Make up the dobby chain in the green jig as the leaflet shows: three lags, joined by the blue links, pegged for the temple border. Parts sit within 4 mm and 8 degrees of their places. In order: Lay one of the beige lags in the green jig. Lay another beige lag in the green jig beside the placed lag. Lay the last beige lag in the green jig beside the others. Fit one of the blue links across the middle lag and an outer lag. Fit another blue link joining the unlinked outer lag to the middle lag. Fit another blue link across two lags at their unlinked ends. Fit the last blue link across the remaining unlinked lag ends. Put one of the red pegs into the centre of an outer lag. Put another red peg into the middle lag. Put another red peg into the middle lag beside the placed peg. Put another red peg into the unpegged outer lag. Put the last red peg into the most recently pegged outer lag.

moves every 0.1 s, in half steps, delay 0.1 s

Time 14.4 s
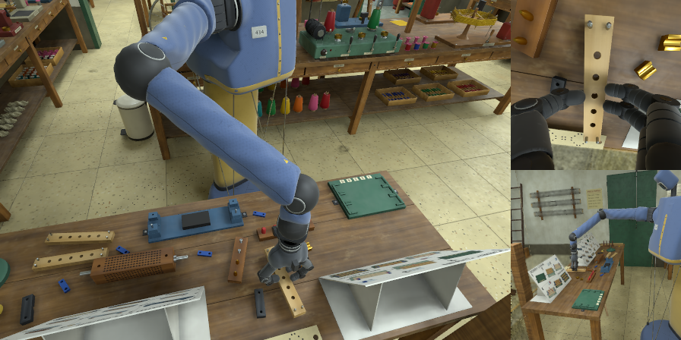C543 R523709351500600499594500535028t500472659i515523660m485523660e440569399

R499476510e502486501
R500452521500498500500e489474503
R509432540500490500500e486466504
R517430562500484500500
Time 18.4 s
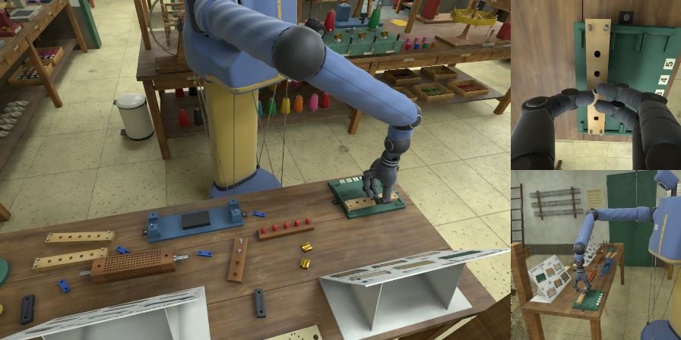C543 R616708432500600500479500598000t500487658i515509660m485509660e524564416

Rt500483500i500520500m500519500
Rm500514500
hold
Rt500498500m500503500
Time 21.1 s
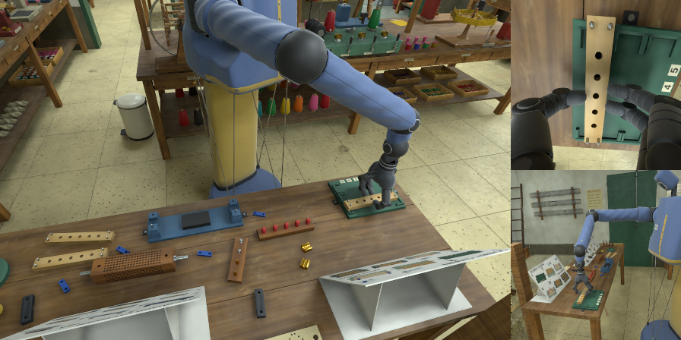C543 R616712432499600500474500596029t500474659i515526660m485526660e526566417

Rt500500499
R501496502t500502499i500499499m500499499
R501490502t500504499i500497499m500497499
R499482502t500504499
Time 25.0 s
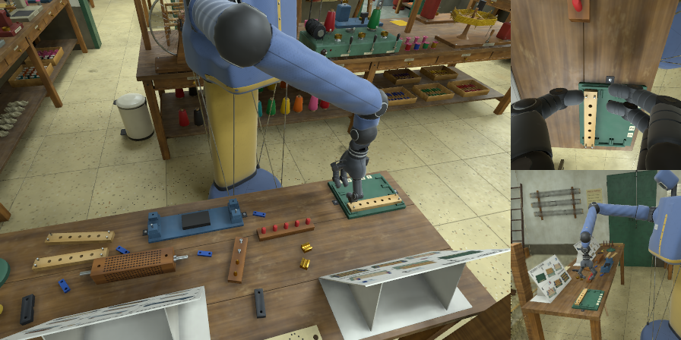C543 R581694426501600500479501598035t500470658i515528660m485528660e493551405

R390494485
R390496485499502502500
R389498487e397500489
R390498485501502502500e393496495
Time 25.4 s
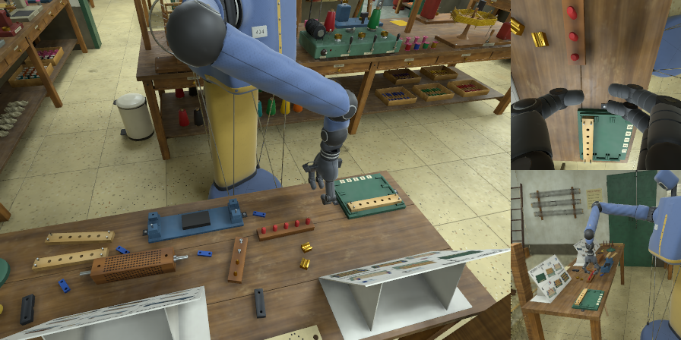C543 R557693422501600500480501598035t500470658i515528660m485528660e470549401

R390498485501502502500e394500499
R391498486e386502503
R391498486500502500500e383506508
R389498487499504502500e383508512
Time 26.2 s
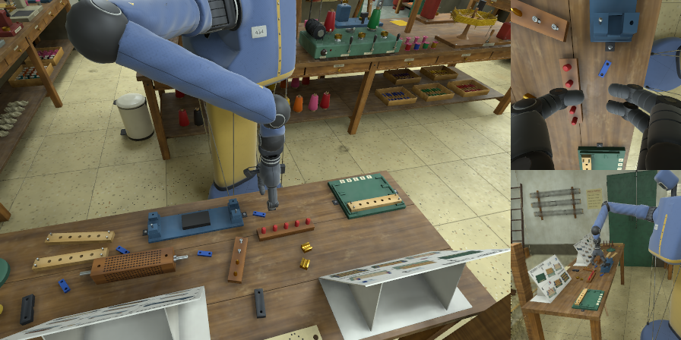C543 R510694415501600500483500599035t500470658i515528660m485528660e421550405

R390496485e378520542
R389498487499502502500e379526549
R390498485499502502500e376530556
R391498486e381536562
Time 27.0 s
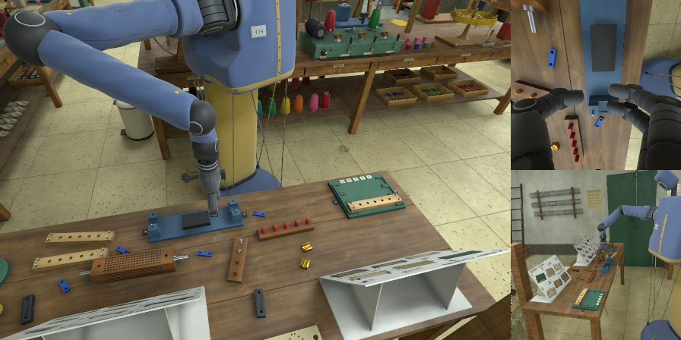C543 R463694408501600500486500599035t500470658i515528660m485528660e369563429

R395498487499502502500
R391498486
R391498486499502504500e428558585
R390496485499502504500e439546582
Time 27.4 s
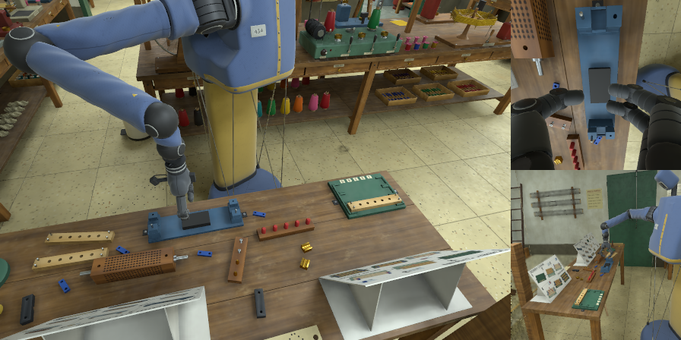C543 R440694405502600501487500599035t500470658i515528660m485528660e348578448

R391496486499504504500e447534578
R392496484e454534576
R390496485e459530573
R388498485499502502500e464528571
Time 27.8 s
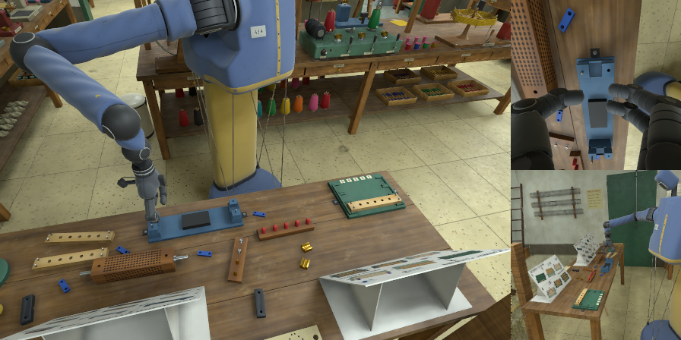C543 R417694402501600500489500599035t500470658i515528660m485528660e336587466

R388498485e471520562
R390498483e475508553
R390500485499502504500
R390504485
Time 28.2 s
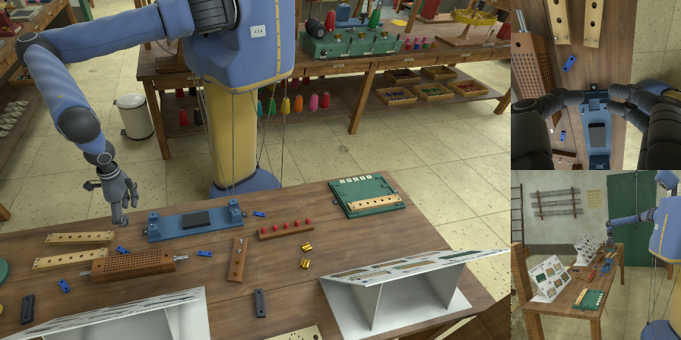C543 R393694399501600501489499599035t500470658i515528660m485528660e329592481

R390504483498504501500e483504541
R390508483e486508538
R391514486e492510525
R396520485499502504500e495504517
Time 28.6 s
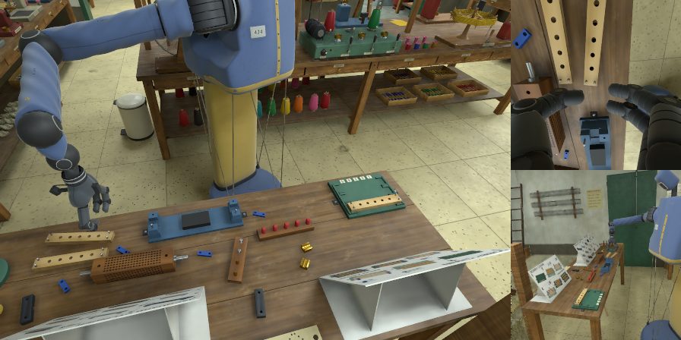C543 R370696395502600501491500600035t500470658i515528660m485528660e325593490

R406526486e496490505
R424534487e498468493
R447536490e501456484
R472530496e503458482
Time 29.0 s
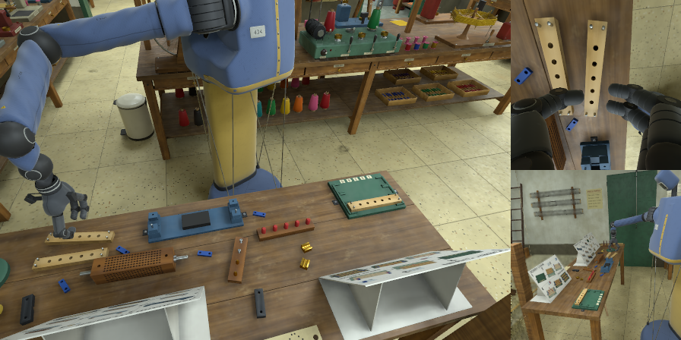C543 R351704392501600501492499600035t500470658i515528660m485528660e324591493

R490522497498502501500e505464478
R501510498
hold
hold
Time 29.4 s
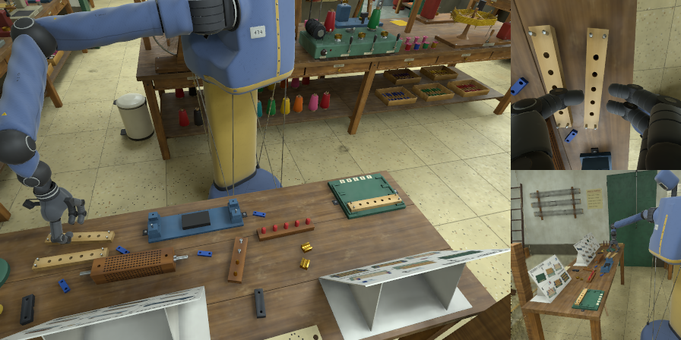C543 R348708392500600500493500600035t500470658i515528660m485528660e324584490

R501496502
hold
hold
R504496501
hold
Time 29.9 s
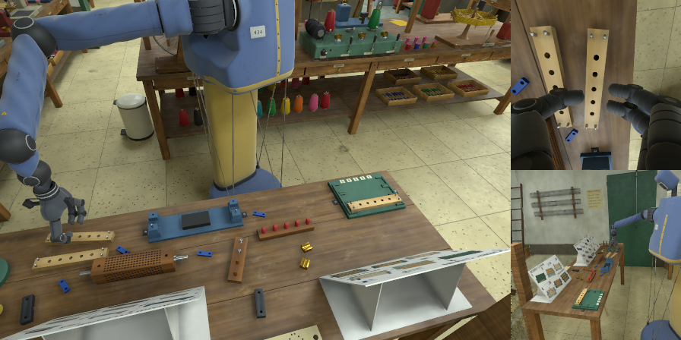C543 R348708392500600500493500600035t500470658i515528660m485528660e324584491

hold
hold
R504510499
R509524499
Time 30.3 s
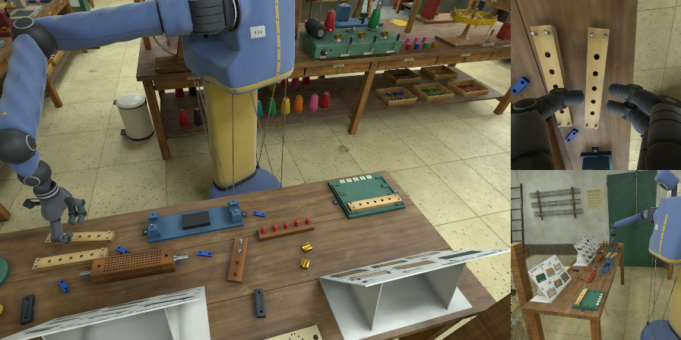C543 R349708392500600500493500600035t500470658i515528660m485528660e324584491

R508534500500502500500
R506536500e510506476
R502528501e508508480
R502518501
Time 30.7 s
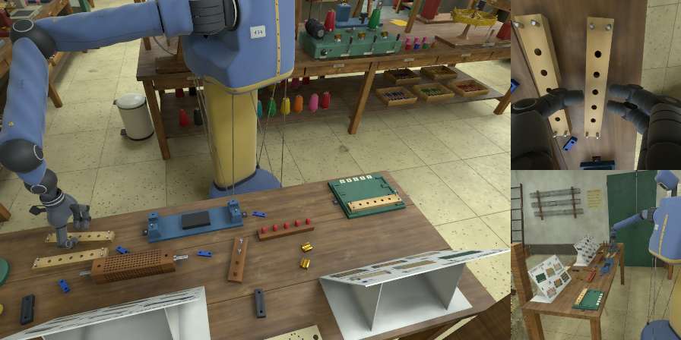C543 R350716391500600501494499600035t500470658i515528660m485528660e326584487

R501506504
R501500504
hold
hold
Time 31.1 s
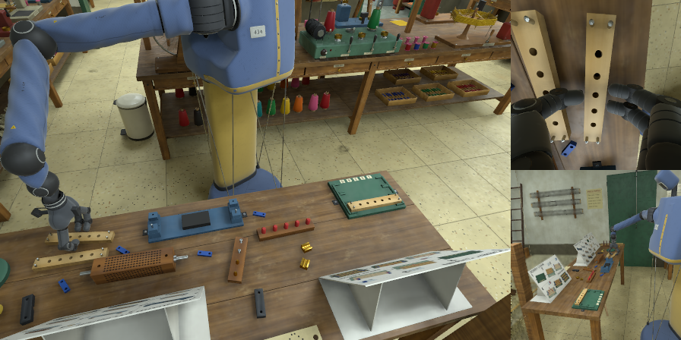C543 R350718391500600500494500600035t500470658i515528660m485528660e326585486

Rt500505500i500496500m500496500
Ri500495500m500495500
Rt500505500i500495500m500495500
Rt500498500i500499500m500499500
Rt500500499i500499499m500499499
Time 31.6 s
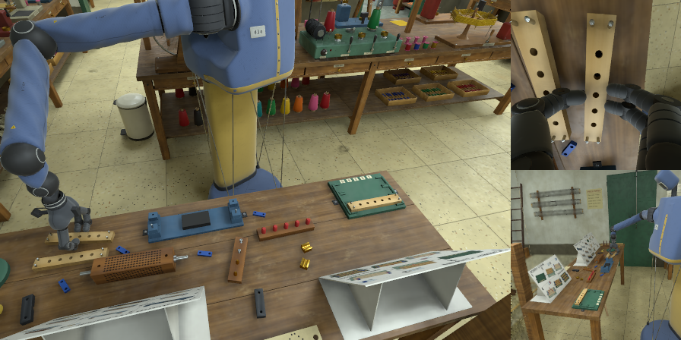C543 R350718391500600500494500600028t500474659i515525661m485525661e326585486

Rt500502499i500498499m500498499
R501496502t500502499i500498499m500498499
R501486502t500503499i500497499m500497499
R501474502
R501462502t500504498i500496499m500496499
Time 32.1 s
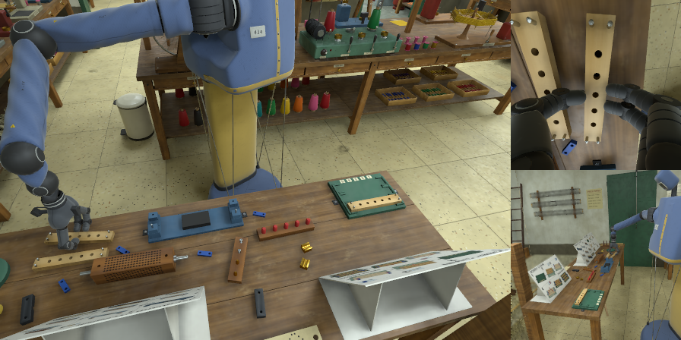C543 R350716391500600500494500600028t500473659i515524660m485524660e326585487

R501454502t500505498
R501460502m500495499e499502502
R501472502i500495498e501504496
R502484501e502500492
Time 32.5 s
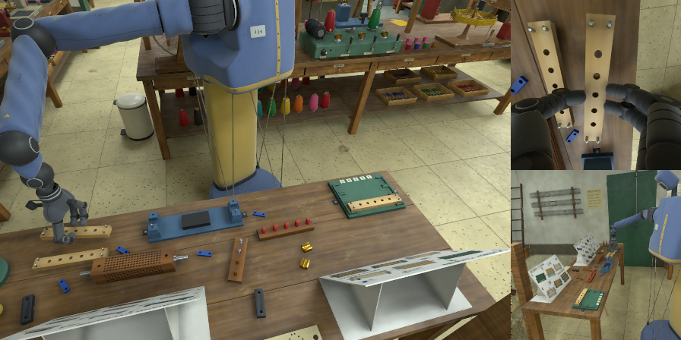C543 R350709391500600500494500600028t500473659i515524660m485524660e325584490

Re504500489
hold
hold
R507474504e502484494
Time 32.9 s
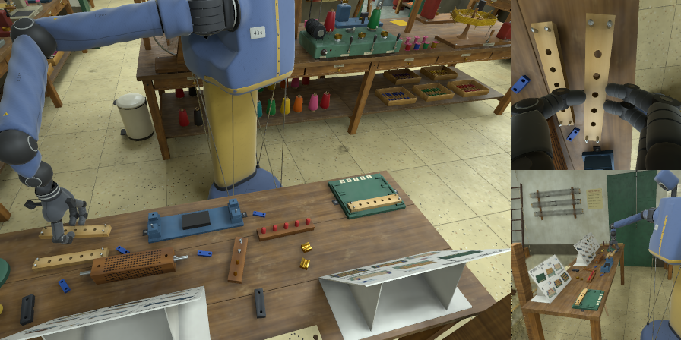C543 R350708391500600500494500600028t500473659i515524660m485523661e325584490

R519452508e500474494
R545438512
R572438518500498500500
R595442518
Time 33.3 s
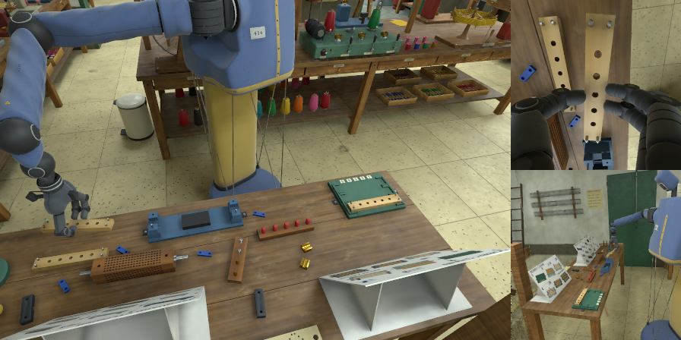C543 R356698392500600499494501600028t500473659i515524660m485523661e324581491

R604458521502498501500e510502474
R613468522e514506469
R614474522502498499500e514502462
R616480523501498498500e517498457
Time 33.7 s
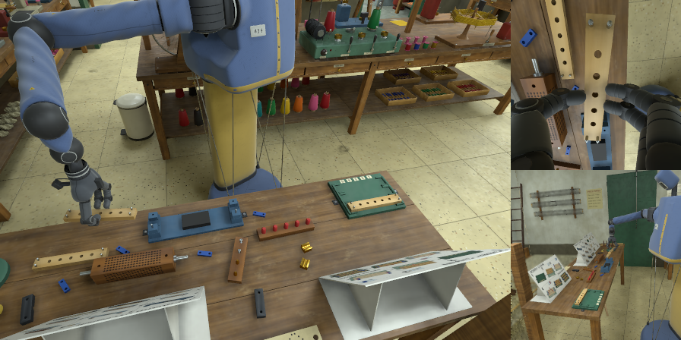C543 R378690397499600499493501600028t500473659i515524660m485523661e325581488

R615488527502496499500e521506452
R616482523e525496445
R616488525501498498500e529496440
R614492524
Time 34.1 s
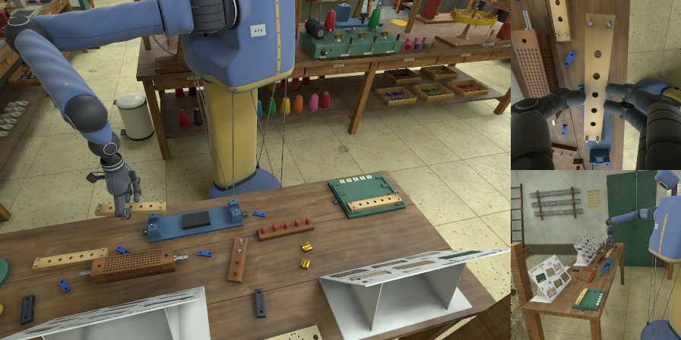C543 R402688401500600500491500600028t500473659i515523660m485523661e329580478

R616492525501498498500
R614490524
R616492525501498498500
R616494525501496498500
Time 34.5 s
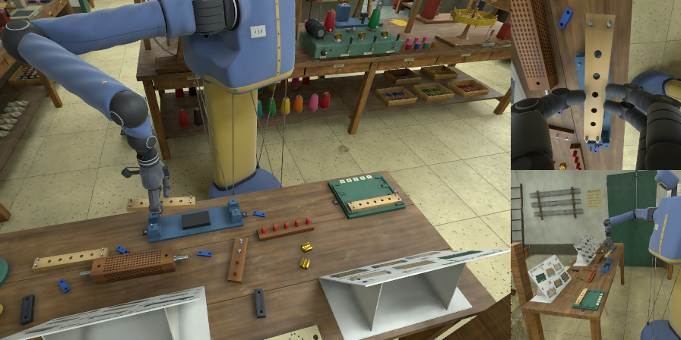C543 R426687406500600500490500599028t500473659i515523660m485523661e337578464

R614494524
R614492524
R613494526502498499500
R613496526
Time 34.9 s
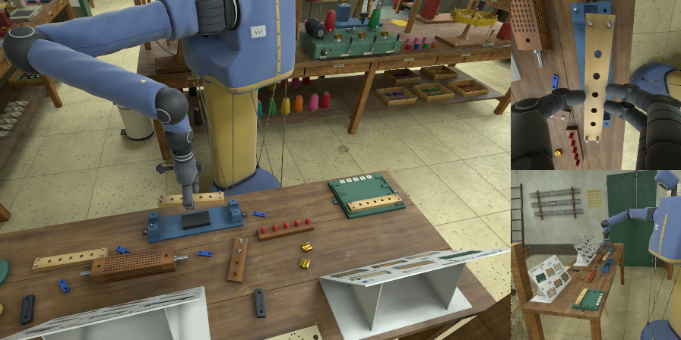C543 R450686410500600500488500599028t500473659i515523660m485523661e350577446

R615496527500496500500
R613496526
R613496526
R613496526501498498500
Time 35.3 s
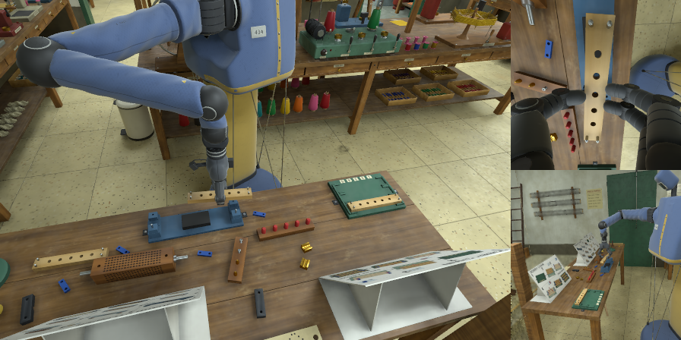C543 R474686416499600500486500599028t500473659i515523660m485523661e369577428

R613496526
R615498527501498498500
R613500526501496498500t500506497i500496499
R611500526
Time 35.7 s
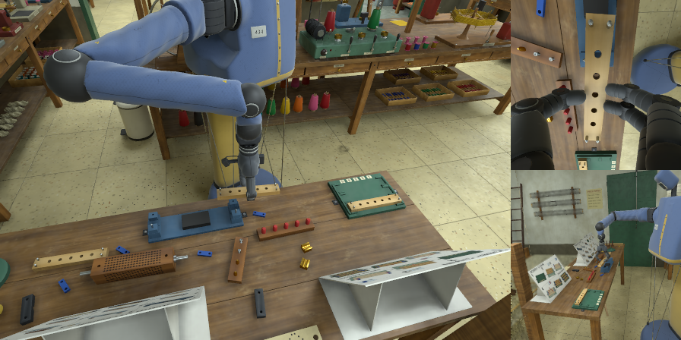C543 R499687420500600500485500599028t500473659i515523660m485523661e392579413

R613498526
R615498527498498499500
R613500526
R613502526500498500500
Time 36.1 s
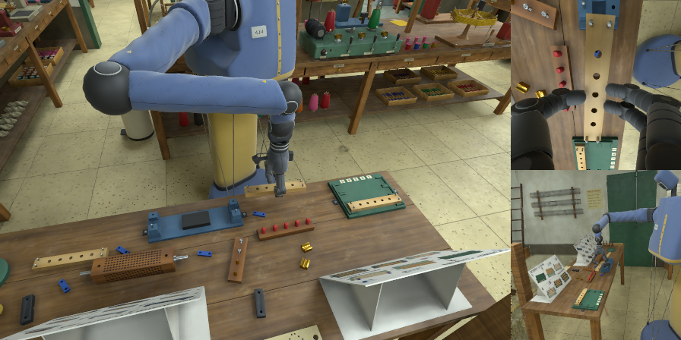C543 R523687425500600500483500599028t500473659i515524661m485524661e418581404

R611502526501498498500
R613502528501496498500
R613502528
R613504528
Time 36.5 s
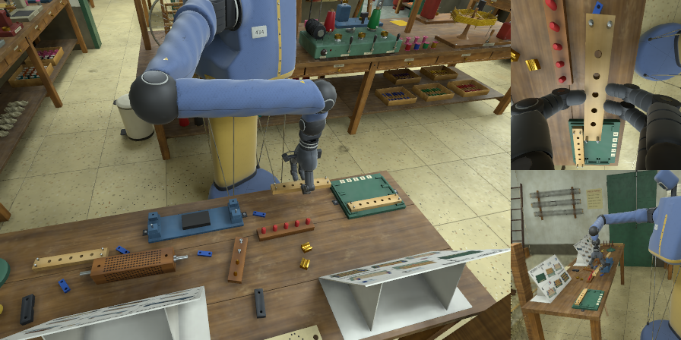C543 R546689430500600501481499598028t500473659i515524661m485524661e444584399

R613504526498498499500e634400499
R613506526e659316513
R621502522499496498500e656352523
R634506526
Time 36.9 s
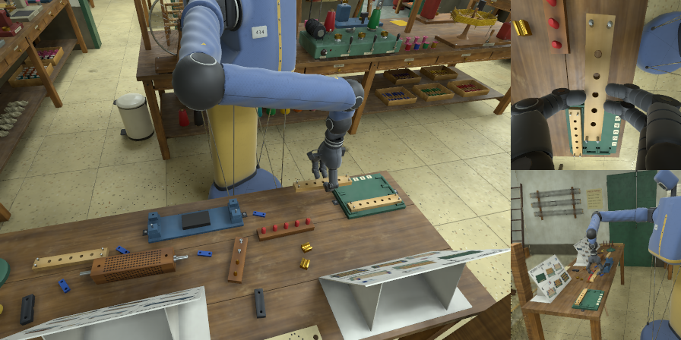C543 R567691435499600500480499598028t500473659i515524661m485524661e469573399

R627508524
R612516524501498498500
R606518522e599522530
R606526524499498498500e598528534
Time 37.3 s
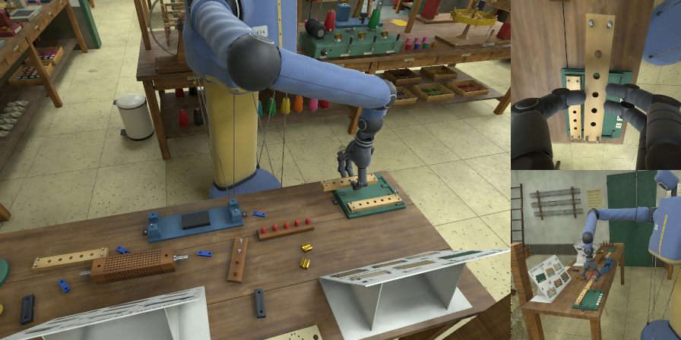C543 R594694440499600501478499598028t500473659i515524661m485524661e498565405

R602534523e593534537
R582542519499498498500e576538533
R561542512
R534540506
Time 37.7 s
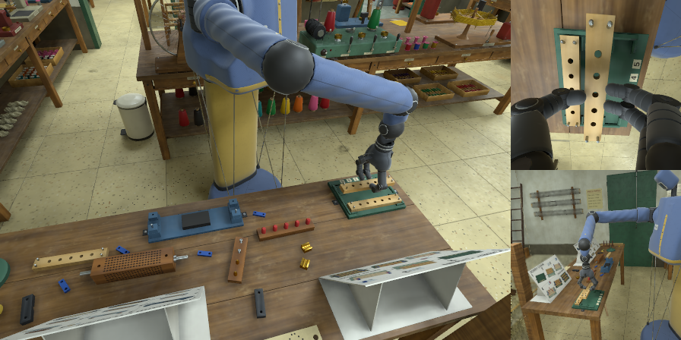C543 R614702444499600501477499597028t500473659i515524661m485524661e519571413

R515528500
R502516501
hold
hold
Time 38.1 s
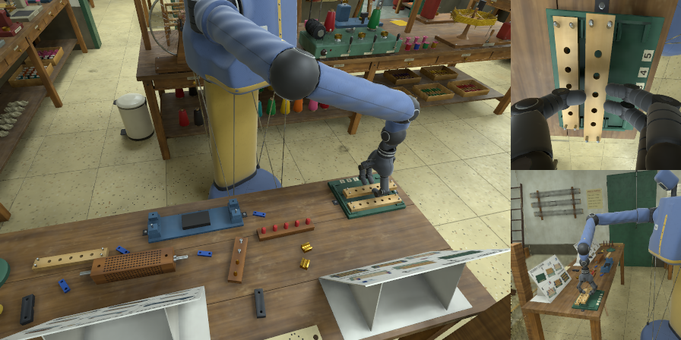C543 R617708444500600501477499597028t500473659i515524661m485524661e523576415

hold
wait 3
R499498504
hold
hold
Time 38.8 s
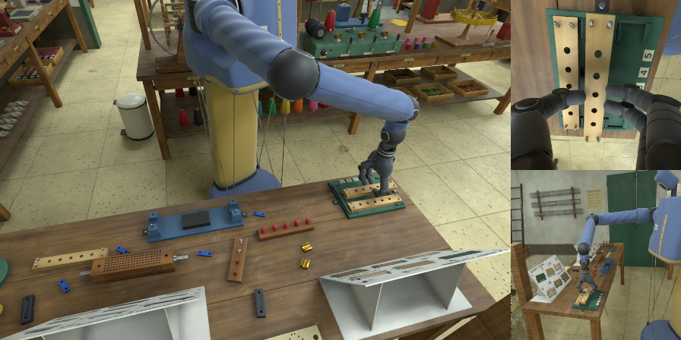C543 R617708444500600500477500597028t500473659i515524661m485524661e523576415

hold
R499506504498498501500
R496514505
R496518505
R497518503
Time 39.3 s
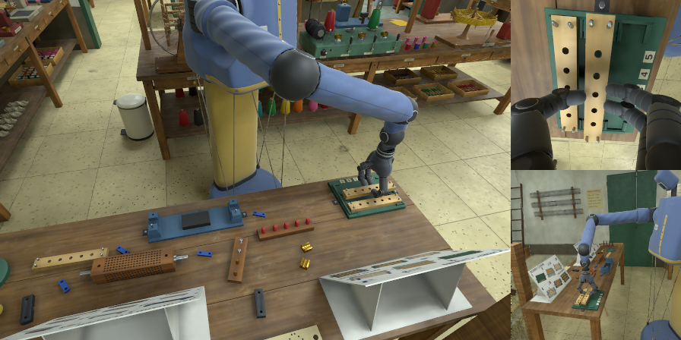C543 R617710444500600499476500597028t500473659i515524661m485524661e524577415

R499518504
R499516504
hold
R499500502
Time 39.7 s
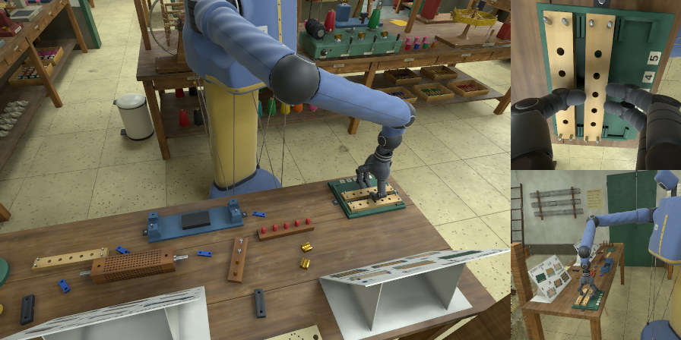C543 R616714444500600500476500597028t500473659i515524661m485524661e524580416

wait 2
Rt500503499i500498500m500498499
Rt500500499i500499500m500499500
Rt500498500i500502500m500502500
Rt500497500i500503500m500503500
Rt500497500i500504500m500504500
hold
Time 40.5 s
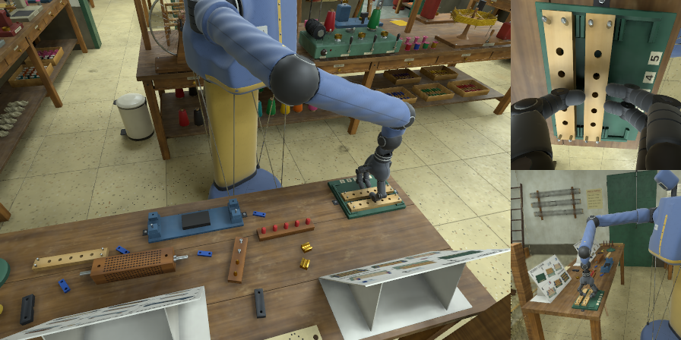C543 R616714444500600500476500597030t500472659i515525660m485525660e524580416

hold
hold
R501488502t500496501i500503500m500503500
R501468502
R487446500t500498500
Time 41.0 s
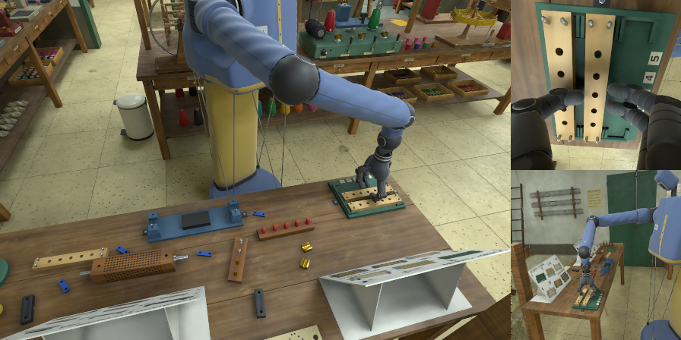C543 R616714444500600499476501597036t500469659i515528660m485528661e524580415

R466430494t500501500
R441430486e442450472
R417444479t500501500
R399462475
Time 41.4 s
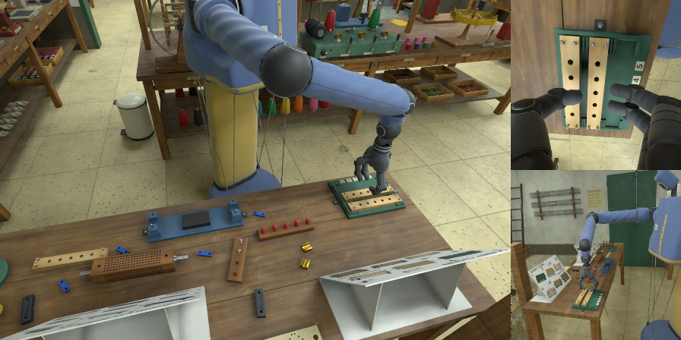C543 R610701442500600499476501597039t500468659i515530660m485530661e516571411

R393474474
R394480472e401484470
R396486472501502502500e401486474
R392490471e394490476
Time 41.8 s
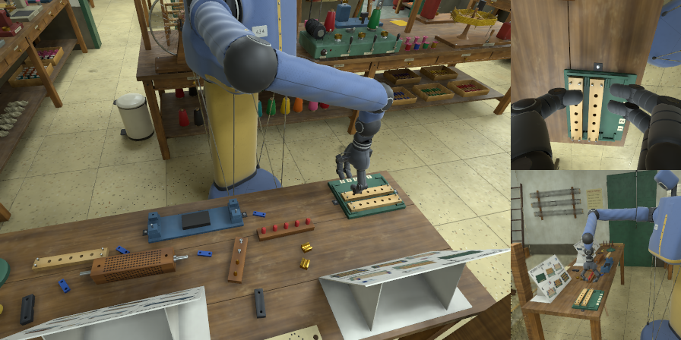C543 R588695437501600499476501597039t500468659i515530660m485530661e495565404

R392490471e391496479
R391494473e392496484
R391498473e386498488
R394498472e387500495
